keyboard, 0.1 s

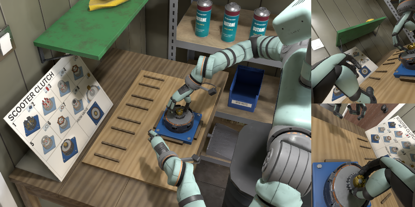R 88 946 976, 1 100 0, -96 1 -29, 32, tips 13 16 104, 20 61 105, 5 61 105. L 0 927 793, -15 76 63, 55 60 -59, 33, tips 13 -8 92, 13 -70 92, 6 -37 62. Base. Camera 1043, 0 68 73, 100 0 0

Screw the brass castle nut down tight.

R> q11 x1
